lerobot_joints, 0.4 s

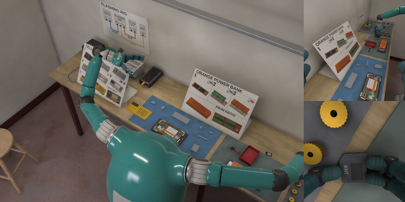R joints 52 90 -72 67 108 -63 -130, 384 -641 1, 0 0 -100, -43 90 0, 30, tips 0 -25 129, 12 22 130, -12 22 130. L joints 44 64 19 91 -54 92 -130, 440 308 422, 24 -93 -30, -97 -24 -4, 126, tips 0 75 145, 12 -74 147, -12 -74 147. Torso joints 478. Base. Camera -651 -401 1609, 57 33 -75, 47 -88 -3
{"right_j1.pos": 52.1, "right_j2.pos": 90.1, "right_j3.pos": -72.1, "right_j4.pos": 66.9, "right_j5.pos": 107.7, "right_j6.pos": -62.8, "right_j7.pos": -129.6, "right_grip.pos": 23, "right_thumb_x.pos": 0.0, "right_thumb_y.pos": -25.1, "right_thumb_z.pos": 129.3, "right_index_x.pos": 11.5, "right_index_y.pos": 21.6, "right_index_z.pos": 130.0, "right_middle_x.pos": -11.5, "right_middle_y.pos": 21.6, "right_middle_z.pos": 130.0, "left_j1.pos": 43.9, "left_j2.pos": 64.2, "left_j3.pos": 19.2, "left_j4.pos": 90.8, "left_j5.pos": -54.3, "left_j6.pos": 92.1, "left_j7.pos": -129.9, "left_grip.pos": 100, "left_thumb_x.pos": 0.0, "left_thumb_y.pos": 75.1, "left_thumb_z.pos": 145.4, "left_index_x.pos": 11.5, "left_index_y.pos": -74.1, "left_index_z.pos": 146.5, "left_middle_x.pos": -11.5, "left_middle_y.pos": -74.1, "left_middle_z.pos": 146.5, "t1.pos": 478.2, "forward.pos": 0.0, "left.pos": 0.0, "turn_left.pos": 0.0}

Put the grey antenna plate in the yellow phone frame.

{"right_j1.pos": 54.3, "right_j2.pos": 94.1, "right_j3.pos": -71.4, "right_j4.pos": 73.9, "right_j5.pos": 105.2, "right_j6.pos": -64.8, "right_j7.pos": -120.9, "right_grip.pos": 12, "right_thumb_x.pos": 0.0, "right_thumb_y.pos": -20.1, "right_thumb_z.pos": 127.3, "right_index_x.pos": 11.5, "right_index_y.pos": 17.6, "right_index_z.pos": 129.0, "right_middle_x.pos": -11.5, "right_middle_y.pos": 17.6, "right_middle_z.pos": 129.0, "left_j1.pos": 43.8, "left_j2.pos": 64.2, "left_j3.pos": 19.3, "left_j4.pos": 90.8, "left_j5.pos": -54.2, "left_j6.pos": 92.1, "left_j7.pos": -130.0, "left_grip.pos": 100, "left_thumb_x.pos": 0.0, "left_thumb_y.pos": 75.2, "left_thumb_z.pos": 145.4, "left_index_x.pos": 11.5, "left_index_y.pos": -74.1, "left_index_z.pos": 146.5, "left_middle_x.pos": -11.5, "left_middle_y.pos": -74.1, "left_middle_z.pos": 146.5, "t1.pos": 478.2, "forward.pos": 0.0, "left.pos": 0.0, "turn_left.pos": 0.0}
